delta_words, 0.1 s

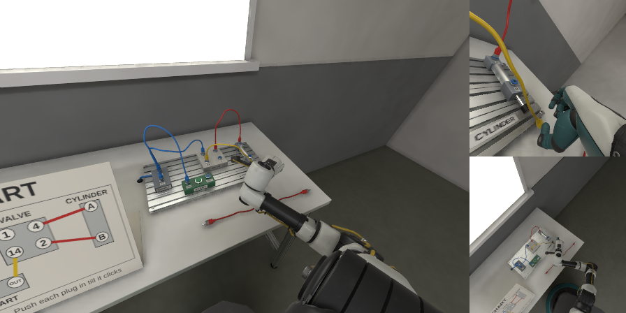R 172 524 529, 15 92 35, 52 -38 76, 18, tips 17 24 106, 17 70 108, 7 43 74, -10 40 66, -21 39 60. Base. Head -41 36. Camera 565, 5 65 76, 100 -7 0

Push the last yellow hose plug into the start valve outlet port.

R down 1 tipaway 0 open 1t500500500i500500500m500500500r500500500l500500500 B500500500
